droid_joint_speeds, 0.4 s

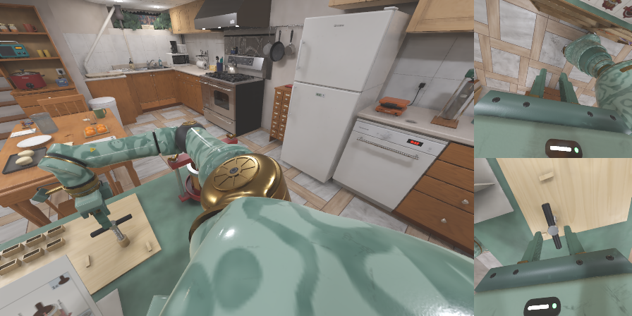R joints 73 62 -72 95 -134 109 135, 472 -376 154, 0 2 -100, 66 -75 -1, 43. L joints 123 59 -96 119 154 -123 62, 376 263 350, -1 0 -100, -66 -75 0, 26. Torso joints 390. Base. Head -86 35. Camera 55 -88 595, 6 -82 -57, -100 -7 0

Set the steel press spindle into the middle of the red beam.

[-0.23, -0.05, 0.01, -0.09, 0.00, -0.27, 0.05, 0.61, 0.00, 0.00, 0.00, 0.00, 0.00, 0.00, 0.00, 0.76, 0.000, 0.000, 0.000, 0.000, 0.00, 0.00]
